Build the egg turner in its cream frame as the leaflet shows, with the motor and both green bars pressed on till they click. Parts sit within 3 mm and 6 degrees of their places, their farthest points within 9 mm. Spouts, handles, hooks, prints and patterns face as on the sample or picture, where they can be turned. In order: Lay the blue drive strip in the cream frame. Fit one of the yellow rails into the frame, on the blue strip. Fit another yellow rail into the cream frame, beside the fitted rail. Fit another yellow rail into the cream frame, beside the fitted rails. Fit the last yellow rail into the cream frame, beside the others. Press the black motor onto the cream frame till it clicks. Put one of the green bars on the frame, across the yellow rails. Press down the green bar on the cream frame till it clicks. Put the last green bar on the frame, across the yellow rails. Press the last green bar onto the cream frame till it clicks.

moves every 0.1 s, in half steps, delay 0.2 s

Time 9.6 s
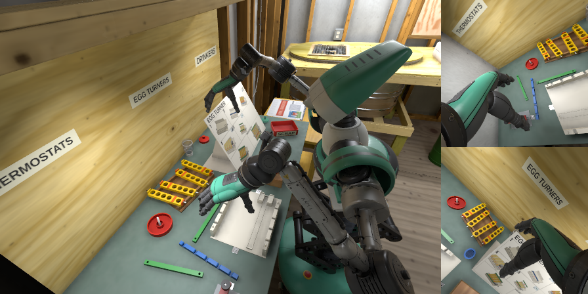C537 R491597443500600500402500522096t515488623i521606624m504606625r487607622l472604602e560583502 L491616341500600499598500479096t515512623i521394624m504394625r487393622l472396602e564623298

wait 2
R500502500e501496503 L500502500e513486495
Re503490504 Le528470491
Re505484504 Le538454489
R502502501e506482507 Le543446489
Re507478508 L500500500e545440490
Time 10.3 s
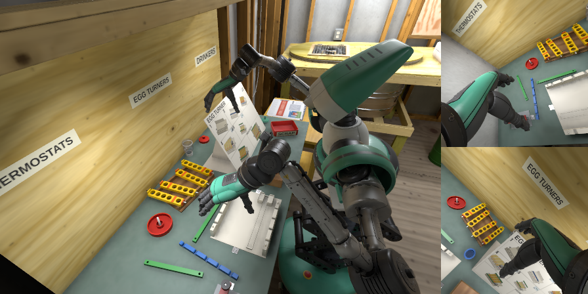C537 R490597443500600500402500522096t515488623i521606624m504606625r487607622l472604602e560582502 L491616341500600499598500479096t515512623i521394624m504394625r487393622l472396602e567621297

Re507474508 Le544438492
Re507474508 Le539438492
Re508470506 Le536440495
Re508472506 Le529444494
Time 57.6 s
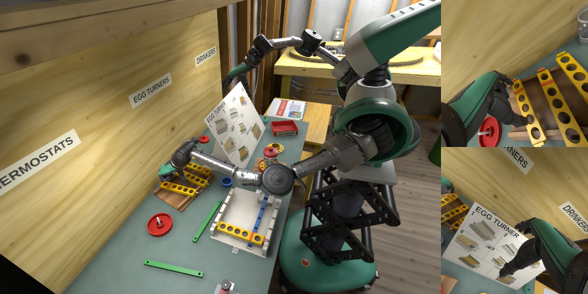C537 R507597480499600500409500542096t515488623i521606624m504606625r487607622l472604602e594563526 L434665419502600501592499461058t514503624i515403625m506457574r490460566l478461560e530622368

L500504500499500502500
hold
hold
hold
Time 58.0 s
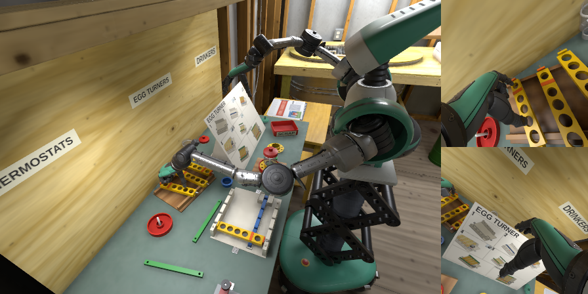C537 R507597480499600500409500542096t515488623i521606624m504606625r487607622l472604602e594563526 L434668419500600500592500462058t514503624i515403625m506457574r490460566l478461560e530623369

L498506499
L498516499
L499526502
L499530502502502501500
L500524500
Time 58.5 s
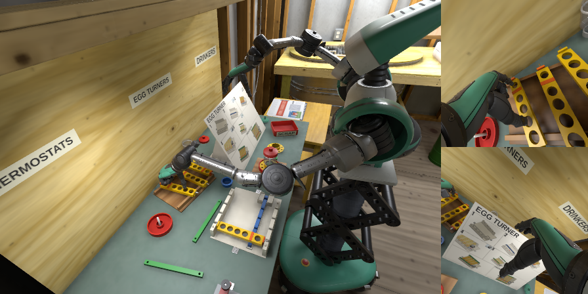C537 R507597480499600500409500542096t515488623i521606624m504606625r487607622l472604602e594563526 L433670419500600500592500462058t514503624i515403625m506457574r490460566l478461560e530623369

L501516498
L500506500
hold
hold
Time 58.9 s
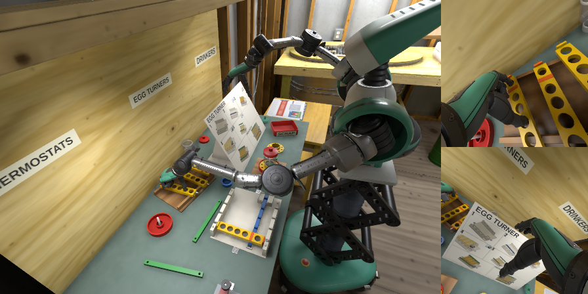C537 R507597480500600500409500542096t515488623i521606624m504606625r487607622l472604602e594563526 L433674419500600501592500461058t514503624i515403625m506457574r490460566l478461560e530625370

Lt500496500i500503500
Lt500494500i500505500
hold
Lt500499500i501500500
Lt501495501i501505501m500500499r500500499l501500499
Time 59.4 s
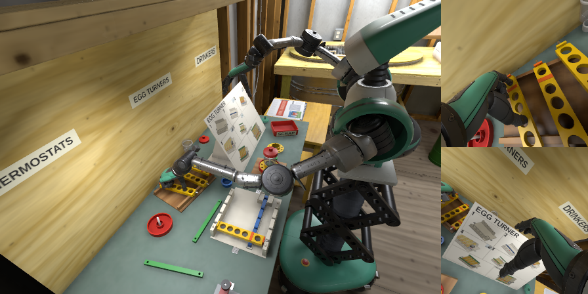C537 R507597480500600500409500542096t515488623i521606624m504606625r487607622l472604602e594563526 L433675419500600501592500461053t514499624i515406625m506457574r490460566l478461560e530625370

Lt501492501i501508501m500500497r500500497l501500497
Li500508501
Lm500500497r500500497l501500497
Lm500500497r500500497l500500498
Lt500492500m500500497l500500498
Lm500500497r500500497l500500498
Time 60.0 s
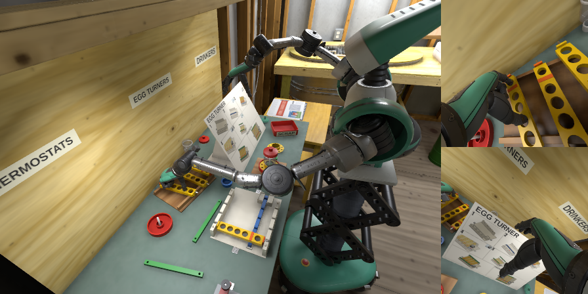C537 R507597480499600500409500542096t515488623i521606624m504606625r487607622l472604602e594563526 L433675419500600501592500461052t515499624i515407626m506457571r490460563l479461557e530625370

hold
L500494500m500500497r500499498l500499498
L500486500
L500466500
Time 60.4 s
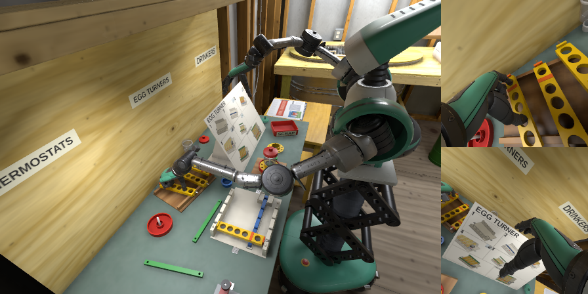C537 R507597480499600500409500542096t515488623i521606624m504606625r487607622l472604602e594563526 L433674419500600501592500461051t515498624i515407626m506457567r490460560l479461554e530625370

L503448499500502500500m500499499r500499499l500499499
L509436495500510500500
L518436491500520500500
L529448481500536500500r499499499e504486453
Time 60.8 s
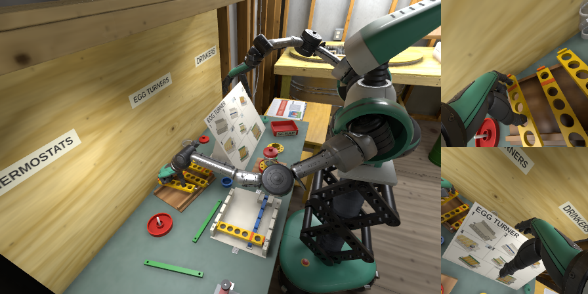C537 R507597480500600500409500542096t515488623i521606624m504606625r487607622l472604602e594563526 L433667419500600501591501460052t515498624i515407626m506456565r490459558l478459552e530623369

L542468471500550500500
L550486464500562500500
L556496462501570498500
L558500461499572497500
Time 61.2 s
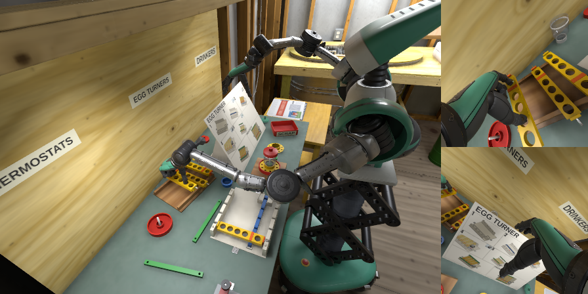C537 R507597480500600500409500542096t515488623i521606624m504606625r487607622l472604602e594563526 L440658415499600500576501436052t515498624i515407626m506456565r490458557l478459552e531621360

L560500462499572497500
L560500462501574498500
L561502460501574498500
L559500459501574498500
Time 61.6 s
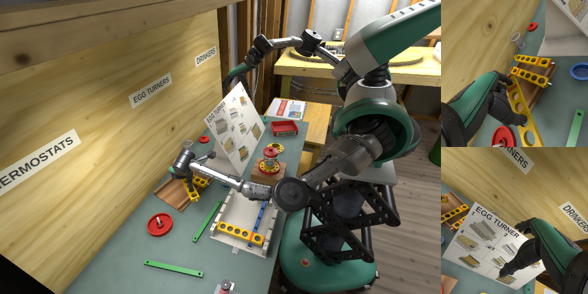C537 R507597480500600500409500542096t515488623i521606624m504606625r487607622l472604602e594563526 L452657407500600499535500406052t515498624i515407626m506456565r490458557l478459552e534621352

L561500460499574497500
L560500462499572497500
L560502462498572499500
L560502462500574500500
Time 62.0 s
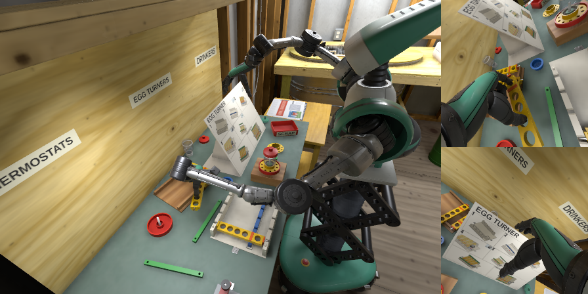C537 R507597480500600500409500542096t515488623i521606624m504606625r487607622l472604602e594563526 L465657398500600499483499402052t515498624i515407626m506456565r490458557l478459552e535620350

L561500460499574497500
L561500460499572497500e501484483
L561500460498572499500e503470470
L559500459498574499500e507464466
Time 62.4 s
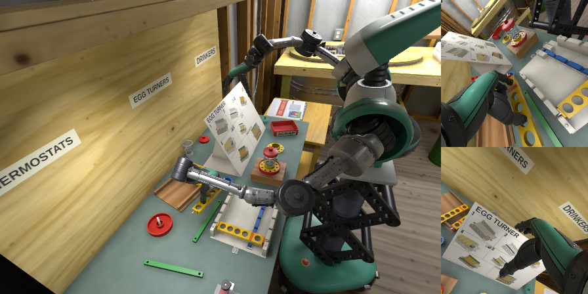C537 R507597480500600500409500542096t515488623i521606624m504606625r487607622l472604602e594563526 L477657390499600499436499423052t515498624i515407626m506456565r490458557l478459552e535620348

L561502460499574497500e510462465
L560500462499572497500e511454463
L558500461498572499500e514446460
L559500459498572499500e518446462
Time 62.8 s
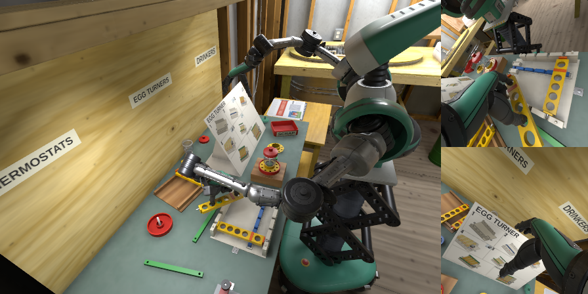C537 R507597480500600500409500542096t515488623i521606624m504606625r487607622l472604602e594563526 L489657382498600499406498466052t515498624i515407626m506456565r490458557l478459552e537613341

L559502459499572497500e522452464
L555510464501564498500e521470470
L548522470499554497500e521486475
L533532478499540497500
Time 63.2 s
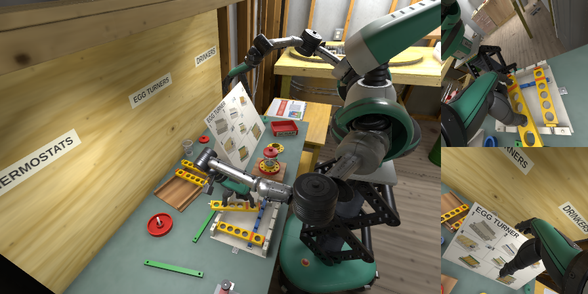C537 R507597480499600500409500542096t515488623i521606624m504606625r487607622l472604602e594563526 L501658374498600499401498516052t515498624i515407626m506456565r490458557l478459552e541602333

L519536487500526500500
L510534494500512500500
L504524497
L500514500
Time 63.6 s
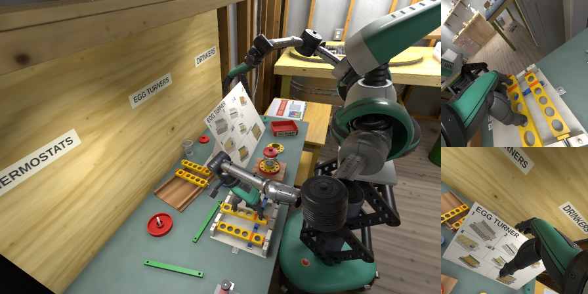C537 R507597480500600500409500542096t515488623i521606624m504606625r487607622l472604602e594563526 L507664370498600500409498541052t515498624i515407626m506456565r490458557l478459552e544601329

hold
L500500500
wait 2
L500500500
L500502500
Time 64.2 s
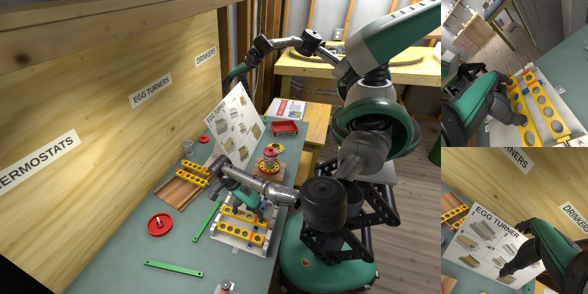C537 R507597480499600500409500542096t515488623i521606624m504606625r487607622l472604602e594563526 L508667370498600500409499541052t515498624i515407626m506456565r490458557l478459552e544602329

L498506499498500499500
L499508497
L499510497498502499500
L499510497
L501510498
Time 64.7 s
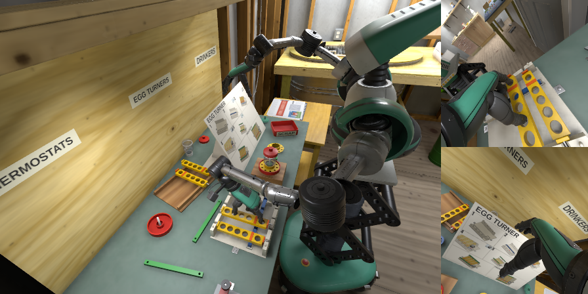C537 R507597480499600500409500542096t515488623i521606624m504606625r487607622l472604602e594563526 L507668370499600499409499541052t515498624i515407626m506456565r490458557l478459552e544602329

L501510498
L500512500
L500512500
L500510500
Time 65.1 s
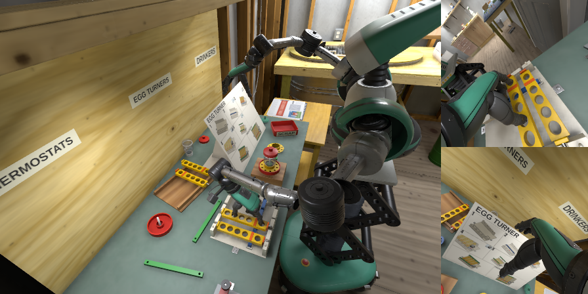C537 R507597480499600500409500542096t515488623i521606624m504606625r487607622l472604602e594563526 L507670369499600499409500542052t515498624i515407626m506456565r490458557l478459552e544603330

L500510500
L500512500
L502512501
L502510501
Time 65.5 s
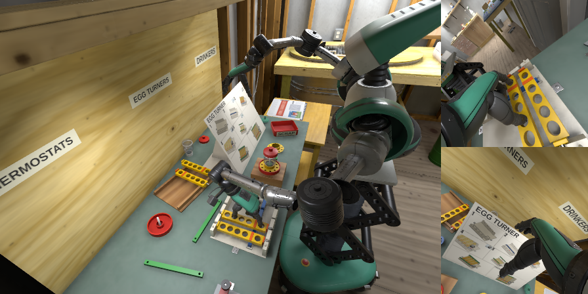C537 R507597480499600500409500542096t515488623i521606624m504606625r487607622l472604602e594563526 L507673369499600499409500542052t515498624i515407626m506456565r489458557l478459552e543603330

L500508500
L500506500
hold
hold
